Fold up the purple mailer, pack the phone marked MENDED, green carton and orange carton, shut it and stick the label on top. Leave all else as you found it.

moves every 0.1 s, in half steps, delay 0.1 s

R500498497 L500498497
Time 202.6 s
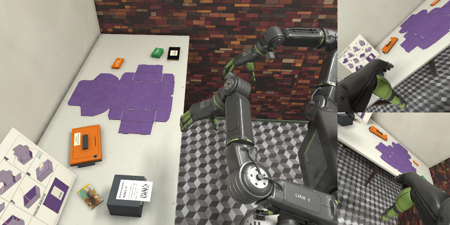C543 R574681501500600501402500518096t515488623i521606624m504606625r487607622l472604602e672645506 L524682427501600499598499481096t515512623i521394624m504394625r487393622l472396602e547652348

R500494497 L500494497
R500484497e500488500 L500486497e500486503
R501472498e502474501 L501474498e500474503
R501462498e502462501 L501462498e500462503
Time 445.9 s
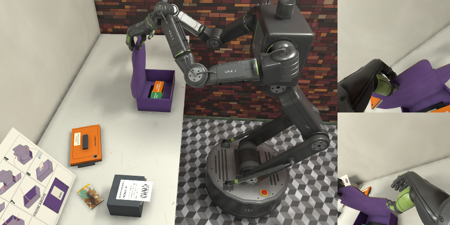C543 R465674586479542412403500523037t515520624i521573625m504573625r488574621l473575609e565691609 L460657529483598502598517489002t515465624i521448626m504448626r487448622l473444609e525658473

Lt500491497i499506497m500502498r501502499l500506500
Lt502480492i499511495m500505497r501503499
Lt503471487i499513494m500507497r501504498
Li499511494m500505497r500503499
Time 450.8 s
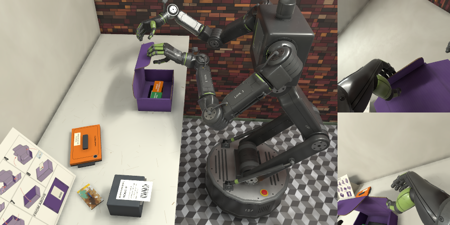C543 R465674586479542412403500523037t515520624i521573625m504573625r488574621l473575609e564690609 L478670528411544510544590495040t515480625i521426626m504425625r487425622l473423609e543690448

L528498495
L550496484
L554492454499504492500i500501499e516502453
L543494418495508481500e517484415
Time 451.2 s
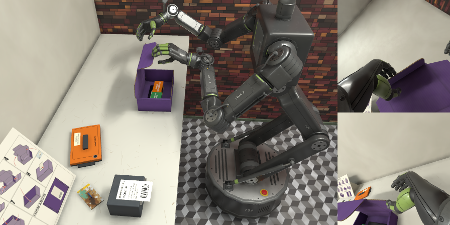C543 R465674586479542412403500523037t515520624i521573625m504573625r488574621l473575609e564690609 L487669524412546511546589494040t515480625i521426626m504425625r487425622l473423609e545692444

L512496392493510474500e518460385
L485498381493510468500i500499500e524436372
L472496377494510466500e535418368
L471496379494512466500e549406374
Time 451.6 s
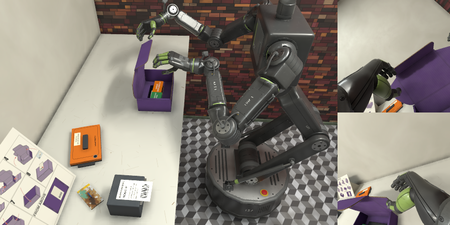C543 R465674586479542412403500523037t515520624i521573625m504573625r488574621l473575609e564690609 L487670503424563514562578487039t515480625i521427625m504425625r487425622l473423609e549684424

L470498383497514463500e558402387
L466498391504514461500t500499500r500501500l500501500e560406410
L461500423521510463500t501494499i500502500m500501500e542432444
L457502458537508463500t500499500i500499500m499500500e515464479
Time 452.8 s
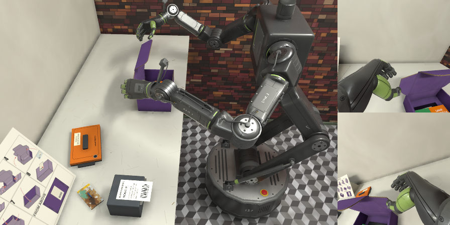C543 R465674586479542412403500523037t515520624i521573625m504573625r488574621l473575609e564691609 L461673478487562577598518502037t515479624i521427625m504427625r487427622l473424609e557661401

L471508504537504474500
L479506503527502481500
L490500502515500492500
L500498500504500498500
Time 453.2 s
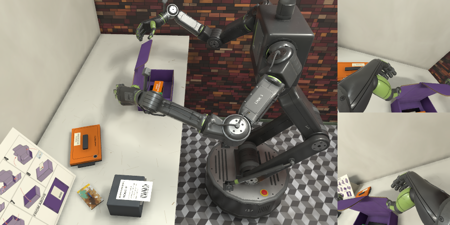C543 R464674586479542412403500523037t515520624i521573625m504573625r488574621l473575609e564691609 L455674479498542591600501503037t515479624i521427625m504427625r487427622l473424609e551667408

L504498501
hold
hold
hold
hold
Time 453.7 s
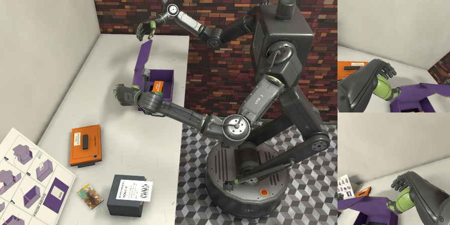C543 R465674586479542412403500523037t515520624i521573625m504573625r488574621l473575609e564691609 L455674479498542591600500502037t515479624i521427625m504427625r487427622l473424609e551668409

L502498504
hold
hold
hold
R502504486500498500500 L507502514
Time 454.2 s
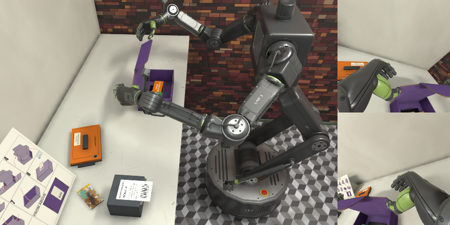C543 R465674586479542412403500523037t515520624i521573625m504573625r488574621l473575609e564691609 L455674479498542591600500502037t515479624i521427625m504427625r487427622l473424609e551668409

R500510469500496500500 L510508529
R500518450502492501500 L512516544500502500500
R499520439502492501500i500501500r500498500l500498500 L513520556r500502500l500502500
R497518438500494500500t500504500i500499500m500499500 L512518557t500496500i500503500m500501500
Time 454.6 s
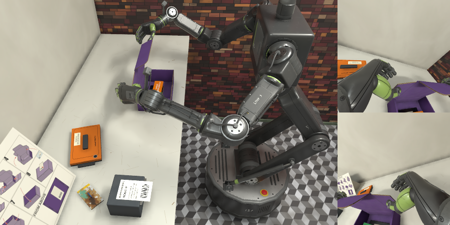C543 R464677578483542411402500519037t515520624i521573625m504573625r488574621l473575609e564693605 L457677486498542591600500502037t515479624i521427625m504427625r487427622l473424609e550670411

R498512443500496500500t500502500i500498500m500498500 L509510552t500498500i500502500m500502500l500502500
R499506457t500504500i500498500 L508504540t500495500i500503500m500501500
R500504472t500499500i500501500m500499500 L505502528t500501500i500501500m500499500
R503500484t500504500i500499500m500499500 L504498514m500501500
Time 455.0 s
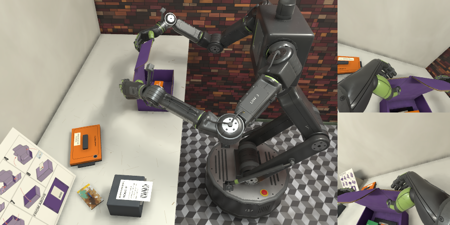C543 R463680567485543411401500517033t515523624i521571625m504571625r488572621l473574609e563694601 L458680496498542591600500502033t515476624i521429625m504428625r488428622l473426609e548671413

Rt500499500m501500500 Li500499500
Ri500499500m501500500 L503498500
Rm500501500
Rm499500500
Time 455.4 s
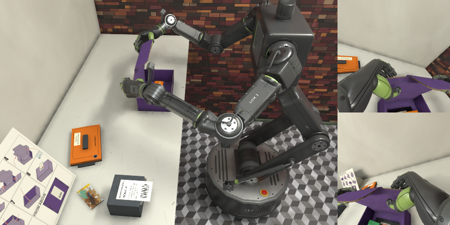C543 R464680565485542411401500517033t515523624i521571625m504571625r488572621l473574609e563695600 L458680497498542591600500502034t515478624i521429625m504429625r488428622l473426609e547671414

hold
R502498504
R503498505
hold
hold
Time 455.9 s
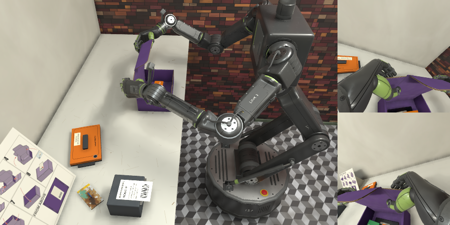C543 R464680566485542411401500517033t515523624i521571625m504571625r488572621l473574609e563695601 L458680497498542591600500502034t515478624i521429625m504429625r488428622l473426609e547671414

hold
Rt500504500i500496500m500495500r500496500l500495500 Lt500496500i500505500m500504500r500505500l500505500
hold
Rm500495500r500496500l500495500 Li500505500m500504500r500505500
Rt500503500i500496500m500495500r500496500l500495500 Lt500497500i500505500m500504500r500505500l500505500
Rt500503500i500496500m500495500r500496500l500495500 Lt500497500i500505500m500504500r500505500l500505500
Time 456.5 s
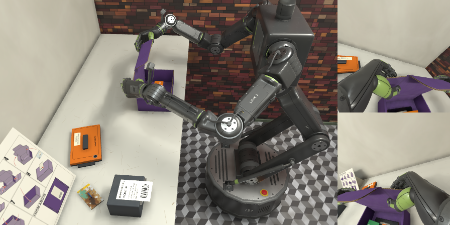C543 R464680566485542411401500517026t515526624i521567625m504566625r488568621l472569609e563695601 L458680497498542591600500502026t515474624i521433625m504433625r488433622l473431609e547671414

Ri500496500m500495500r500496500l500495500 Lt500497500i500505500m500504500r500505500l500505500
Rt500503500i500496500m500495500r500496500l500495500 Lt500497500i500505500m500504500r500505500l500506500
Rt500503500i500496500m500495500r500496500l500495500 Lt500496500i500505500m500504500r500505500l500506500
Rt500503500i500496500m500495500r500496500l500495500 Li500505500m500504500r500505500l500506500
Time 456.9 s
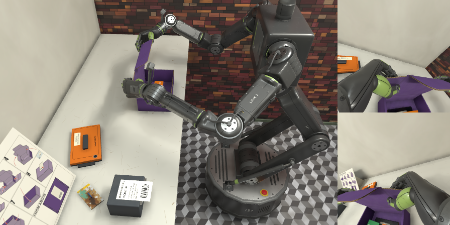C543 R464680566485542411401500517017t515529624i521562625m504560625r488563621l472562609e563695601 L458680497498542591600500502017t515471624i521440626m504438625r487440622l472438609e547671414

Rt499504500i500496500m500494500r500496500l500495500 Lt500496500i500506500m500504500r500505500l500506500
Rt499504500i500496500m500494500r500496500l500495500 Lt500496500i500506500m500504500r500505500l500506500
Rt500504500i500496500m500494499r500496500l500495500 Lt500496500i500506500m500504500r500505500
Rt500504500i500495500m500500499r500496500 Lt499496500m500504500r500504500
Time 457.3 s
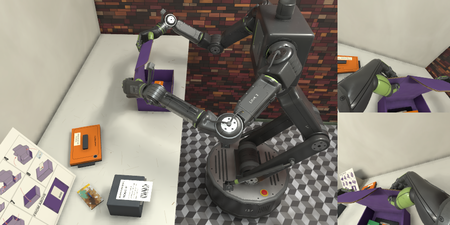C543 R464680566485542411401500517008t515533624i521558625m504554626r488559621l472557609e563695601 L458680497498542591600500502008t516467624i521446626m504442625r487445622l472444610e547671414

Rt500504500i500495500r500496500 Lt499501500m500505500
Rt500504500i500495500r500496500 Lm500505500
Rt500503499i500499499m501498500r500493500 Lt500494499i500505499m500500499l500501500
Rt501510497i500496498m501496499 Lt501485496i499507497m500501499r500503499
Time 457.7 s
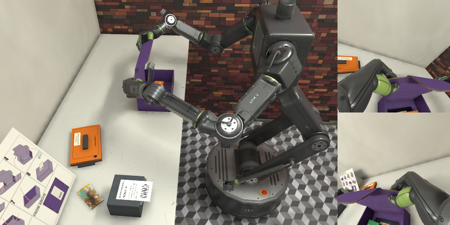C543 R464680566485542411401500517002t515536625i521552626m504554625r488554622l472554609e563695601 L458680497498542591600500502003t515467624i521449626m504448625r487448622l472446610e547671414

Rt502517493i499493496m501494498r500498499l501498500 Lt502479493i499512495m500502498l500502499
Rt502519492i499492496r501496498 Lt502479492r501504498
Rt502519493i499492497m500494498 Li499513495r501505498l501502499
Rt502518493r501496498l500499499 Ll501501500
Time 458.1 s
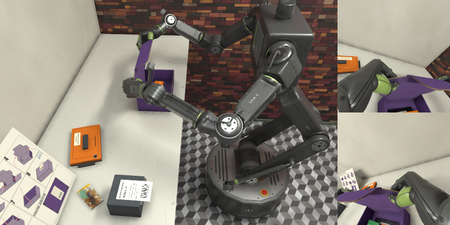C543 R464680566485543411401500517000t515538624i520551624m505552625r487552622l472553609e563695601 L458680497498542591600500502000t515463624i522450625m504448624r487449622l472448609e547671414

Lr501504498
hold
Rr500497499
hold
L503494503
hold
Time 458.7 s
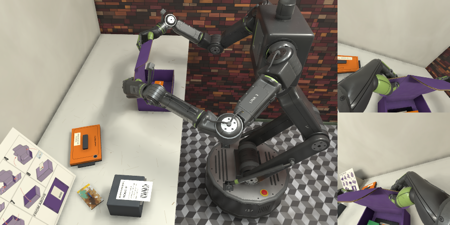C543 R464680566485542411401500517000t515538624i520551625m504552625r487552622l472552609e563695601 L458680497498542591600500502000t516464624i525452625m504449624r488449621l473448609e547671414

Li495513494r500502499
Rm500494497r501496498
hold
L504496501498498499500t503480492i499513494r501503498
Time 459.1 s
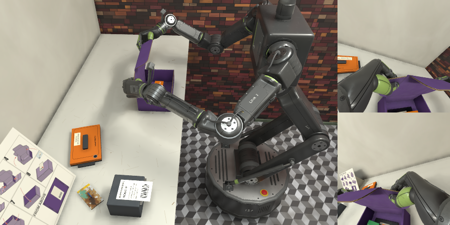C543 R464680566485542411401500517000t515538624i520551625m504552625r487552622l472552609e563695601 L458680497498542591600500502000t515463624i521451625m504449624r488449622l473448609e547671414

R506498500500512500500 L507498501498488499500
R511498499500524500500 L510498501500478500500e510486482
R514498496498528499500 L513498503500474500500e512500489
R514498493498530499500 L515498504500470500500e515536507
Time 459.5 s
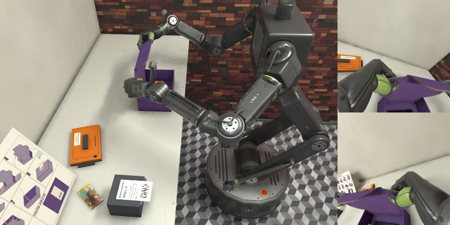C543 R464680566477543413403499525000t515538624i520551625m503551625r487552622l472552609e566698600 L459680497491542590599500510000t514463624i520451625m504449624r488449621l473448609e549669412

R514498493498532499500 L513498506500466500500r500502499e518560523
R512498492498534499500 L513498506501464498500e514564533
R513498490498536499500e520522473 L512500507501462498500e509560539
R512498489498538499500e518520476 L514500509500462500500
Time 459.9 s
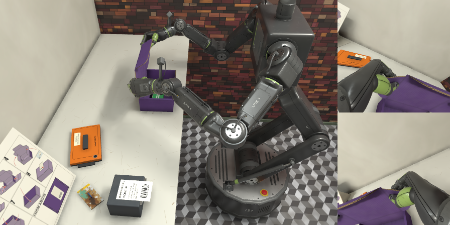C543 R466680565457543421412500548000t515538624i520551625m503551625r487552622l472553609e572704595 L461680498470543585594500533000t514463624i520450625m504449624r488448621l472447610e553679414

R512498489498538499500e512516476 L512500510501462498500
R512498486497536500500e508510478 L512500513501462498500
R510498485497536500500t501517493i500493497e503506481 L512500513501462498500
R510498485498536499500e495502481 L512500513503462500500
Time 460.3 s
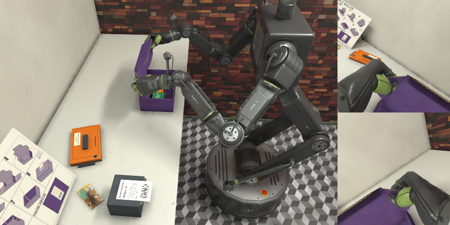C543 R467680564436543436429500570000t515538624i520551625m503551625r487552621l472553609e575707591 L462680498447543573581501558000t514462624i520450625m504448624r488448621l473447610e553689424

R509498484498538499500e490498481 L511500515503462500500
R507500482497538500500e483494483 L513500516501462498500t504482493m500503499l499502499
R506500484497534500500m501493496l499500500e479492482 L510500516500464500500
R504500485498530499500t501516494e476490482 L508500515500468500500t504483494
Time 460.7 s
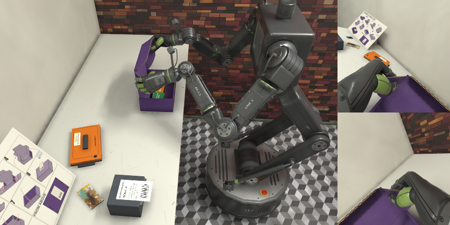C543 R468680563421543457452500588000t515539624i521552625m503551625r487552621l472553609e574707588 L463680499428542555561501579000t514462624i520450625m504448624r488448621l473447609e551695437

R506496484498520499500t501508498i500497499m501497499r500498499l499500500e479490490 L511498515501480498500t502492497i500507497m500501499r500501500l500501500
R513492482t500499500i500501500m500501500r500501500l501500500e487492500 L516494516501492498500t499500500i500499500m500499500r500499500l500499500
R518490479t500497500i500503500m500503500r500503500l501503500e494494510 L523492519t500502500i500498500m500498500r500498500l500497500
R522494474m499501500r500502500l500503500e493492518 L528494523i500498500l500498500
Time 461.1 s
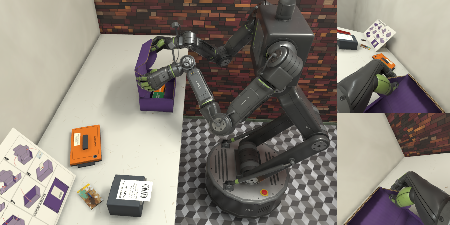C543 R470680562415543470466500594000t515538624i521553625m504553626r487552622l472553609e571705586 L465680500420542543547501588000t514462624i521448626m504447624r488448622l472447609e550697446

R523498472500494500500t500498500i500499499l500502500e497494519 L529498524501508498500t500503500i500501499m500499499r500499500l500497500
R525500474500488500500t500496500i500501499m500502499r500504500l499504500 L529500524501514498500t500505500i499500498m500497499r500494500l500494500
R523500475500484500500t500484500i500512499m501516498r500517500l500516500 L528502523498514499500t501517501i499484498m501485500r500484500l500484500
R521498475500484500500t500482500i499514498m500517497l499517501 L525502521498514499500t501514501i500485498m501485500l500482500
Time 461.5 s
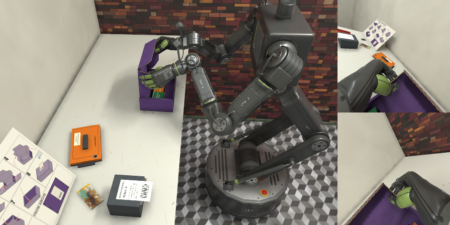C543 R475679558415542467464500593010t515535624i522562627m502559627r487555622l472556609e571705590 L470679503421542546550500586010t514465624i520438628m504442625r487445622l472444609e551698446

R514498480500488500500t500488500i499511497m501515497r501512500 L517500517500512497500i501485496m501487498r500491500
Ri499505497m502510498r500506500l501508500 Li501495496m501490498r500493500l500493500
Ri500500498m503505499r500503500 Li501499497l500497500
Rt500497501i500500499m501502501r500506500l501506500 L503502503500502500500t500503500i501502501m500495500r500495500l500497500
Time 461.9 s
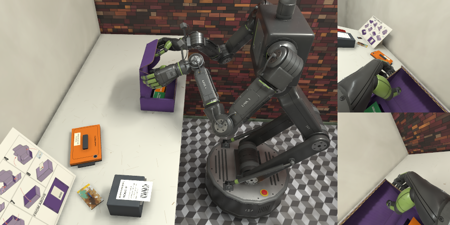C543 R478679555418542461457500590044t514520624i521580624m503577624r487572622l472573610e573706591 L474679506425542551556500583042t515479625i520420624m505424624r487429622l472426609e552699445

R505498504500492500500t500496501i500501501r501507500l500506500 L504500495500508500500t500506500i501501502m499498501r500493499l500494500
R510496513500480500500t501495501r501507499l500506500 L506500484500520500500t500505500m499502501l500495500
R511498525501470498500t501495500i500502501m499502501r500506500l500505500 L508498472500528500500t500507500i500499501m499499501r500493500l500494500
R511498533501466498500r500503500e529478587 L505498463500534500500i500499501r500497500l500496500e525474408
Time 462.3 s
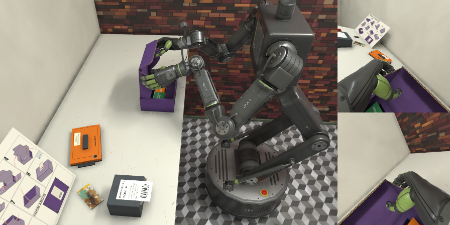C543 R478680556423542453448500586051t515516625i520582624m504581625r488581621l473581609e576705599 L474679504431542558564500577049t515484625i521419625m504420625r487420621l472420609e555698436

R511498543502464501500i500500501r500501500l500502500 L502498454500536500500e529462397
R509498549502462501500t500499500i501498501 L501498449500536500500i500501500e535452396
R513500556500462500500m500499500r500499500 L506498443500538500500
R521498559500464500500 L510498435500538500500
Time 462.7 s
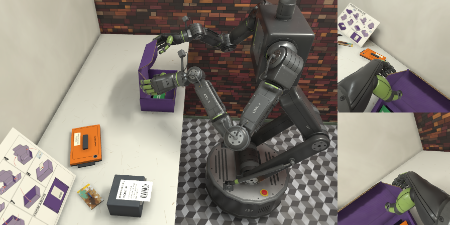C543 R481680565438543434427500568055t515513624i521582625m504582625r488582621l473584610e585695621 L476679495449543575582500557055t515488625i521418625m504418625r487418621l472416609e563688413

R524498559500466500500 L513498438500534500500
R522498552500470500500 L514498443500530500500
R516498537498480499500 L509496461500520500500
R507498516 L504496483
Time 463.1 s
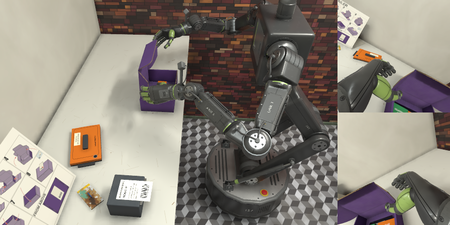C543 R486680577455543421413500549054t515512625i521581625m504581625r488582622l473584610e594681637 L479680483468543585594500535054t515488625i521419625m504418625r487418621l472416609e571672398

R503498503500498500500 L503498497500502500500
R501498498
hold
R496500502503492500500 L494500500497508500500
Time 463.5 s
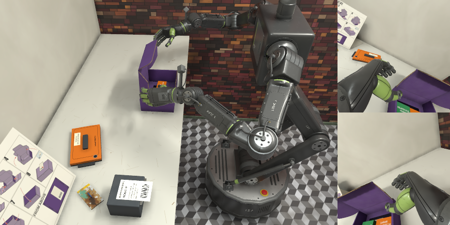C543 R486679578457543420412500547054t515512625i521581625m504581625r488582622l473584610e594680638 L479679482470543585594500533054t515488625i521419625m504418625r487418621l472416609e571671397

R485500506507482498500 L481500497492518501500
R475498511513476497500 L471498494487526500500
R471500512515472497500 L465498492486530498500
R470500517515470497500 L464498490484530500500
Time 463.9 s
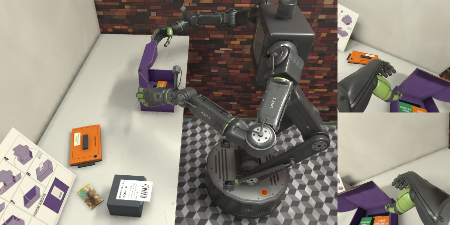C543 R483680579467547418407499537054t515512625i521581625m504581625r488582622l473584610e590675639 L476680481480547586598501522054t515488625i521419625m504418625r487418621l472416609e567666397

R470498514515470497500 L462498492484532500500
R471496512517468496500 L465498494484534500500
R468498513518468497500 L464498496486536501500
R471498507517468499500 L467500499484536500500
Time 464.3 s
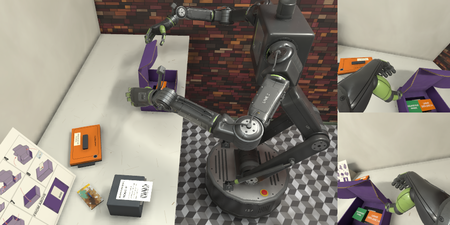C543 R477681582488557419401499514054t515512625i521581625m504581625r488582622l473584610e579672636 L467680479501557582600501498054t515488625i521419625m504418625r487418621l472416609e557663402

R475498495517468501500 L471498504483534501500
R480498480517468504500 L479498516485534506500
R486500467517468504500 L490498531485532508500
R488498461518468507500 L495498540484532510500
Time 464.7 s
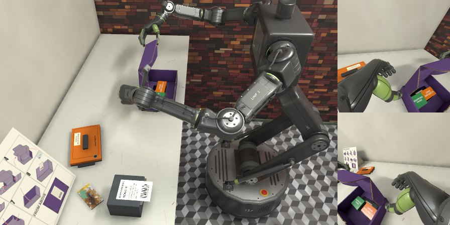C543 R472681582507567426401499489054t515512625i521581625m504581625r488582622l473584610e565669629 L461681480521566572596501471054t515488625i521419625m504418625r487418621l472416609e545663413

R488498461518470507500 L495498543484532510500
R491498458515472504500 L498500546485530508500
R495498454510476503500 L504500548488526508500
R500498450505484504500 L510498550493520505500
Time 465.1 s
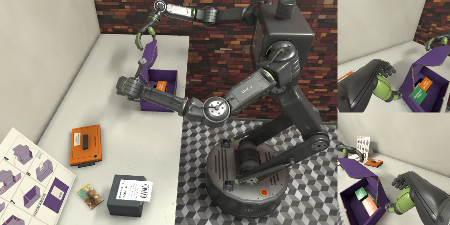C543 R469682573521576438406498466054t515512625i521581625m504581625r488582622l473584610e554665620 L460682488532575558586503449054t515488625i521419625m504418625r487418621l472416609e535660425

R504498451502492501500 L514498548496512502500
R507498451502496501500 L515498547499506502500
R507498451 L515496547
R515502458499500504500 L523500541500500503500
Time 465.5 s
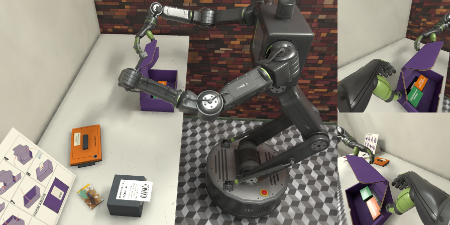C543 R469682562525578442409498458055t514512625i521581625m504581625r488582622l473584610e550665614 L463682500536578551579503439055t514489625i521419625m504418625r487418621l472416609e532660432

R529506469499500510500e521520518 L532506527501500508500t502499500
R541510482501500517500 L541512513503500515500t502498500e526518459
R547516490502500520500 L547516503503498521500t502497500e535522449
R546522492500502521500t502502500 L548522496503498524500
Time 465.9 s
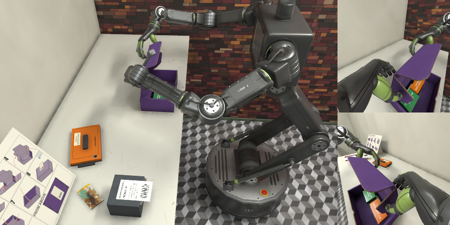C543 R475684556518580443410490457055t513511624i521581625m504581625r488582622l473584610e558670620 L469684505530580552579510439056t514489624i521419625m504418625r487418621l472416609e537664424

R544526495501502524500t503502500 L545528496503500524500t502497500
R541528495501500524500 L539528497503500524500t502498500
R532528496502498523500i499498500 L531528497503500524500t503498500
R522522495501500514500t503501500 L523520498503500515500
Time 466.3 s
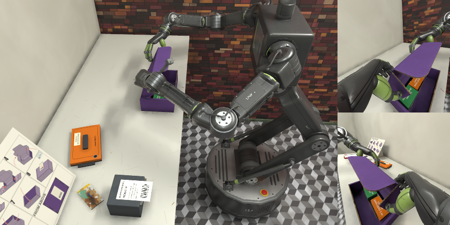C543 R483689555505583444413476458055t514512624i522583625m504581625r488582622l473584610e566676625 L477689504517583553576523440054t514487624i521419625m504418625r487418621l472416609e544668416

R511512496500500506500
Ri500497500 L503502500t502499500
L502500501500500500500
hold
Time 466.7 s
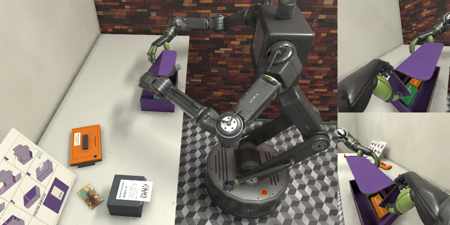C543 R485692555499583444415470457055t515512624i521583625m504581625r488582622l473584610e570678627 L479692504511583554575529440054t515487624i521419625m504418625r487418621l472416609e547671414

R503500500t502501500i500496500 L501498490t501499500
L499498473
L482488462500500494500t501500500
L459470458497500487500t500501500
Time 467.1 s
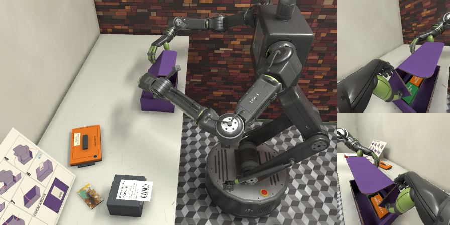C543 R485692555499583444415470457055t515512624i521583625m504581625r488582622l473584610e570678627 L479692502511583554575529440053t516487624i521419625m504418625r487418621l472416609e548670413

L458450470492494488500t499500500i500501500m500501500r500501500l500501500
Ri500495500 L478436489480482493500
L503430505469472503500
L526430516464468512500
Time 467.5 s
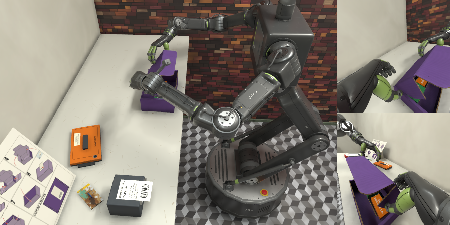C543 R485692555499583444415470457055t516512624i521582625m504581625r488582622l473584610e570678627 L472682495513588546582517445053t516487624i521420625m504419625r487418621l473417609e543660414

Rt500502500 L539436522460466516500
L541438526460466516500
Ri499496499 L539444535464466514500
L537452546467466511500e450444565
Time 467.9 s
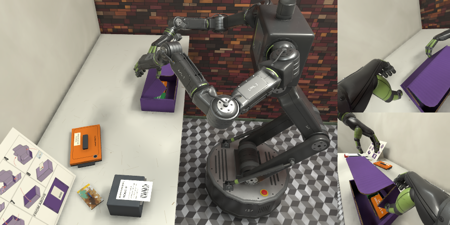C543 R485692555499583444415470457055t516512624i521582626m504581625r488582622l473584610e570678627 L478670498496597523591513460052t515487624i521420625m504419625r487419621l473417609e539650415

L535468561476470506500
Rt500503500i500496500 L529488574487478500500
L527506580495484493500
L526510582498484493500
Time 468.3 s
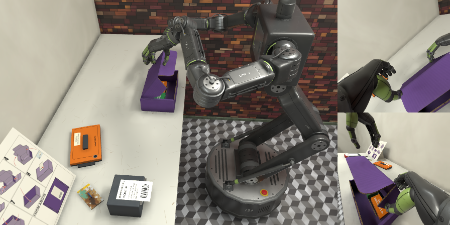C543 R485692555499583444415471457055t516512624i521582625m504581625r488582622l473584610e570678627 L484664510488599503597512478052t515487624i521420625m504419625r487419621l473417609e529641432

Ri500495500 L523510572500486494500
L519506555500490497500
Rt500503500 L513502532500494497500
L507500511
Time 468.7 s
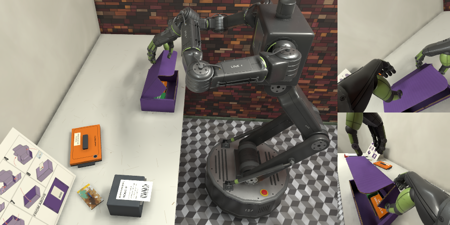C543 R485692555499583444415471457055t515512624i521582625m504581625r488582622l473584610e570678627 L489666526492600501599508488052t515487624i521420625m504419625r487419621l473417609e523640449

hold
Ri499495500
hold
hold
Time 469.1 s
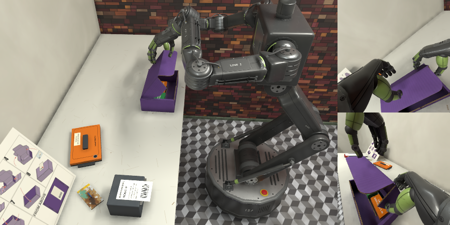C543 R485692555499583444415470457054t515512624i521582625m504581625r488582622l473584610e570678627 L490666528493600501599507489052t515487624i521420625m504419625r487419621l473417609e523640451

hold
L501500496
Rt500502501 L500500494
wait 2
Ri500495500
L504500498e500494497
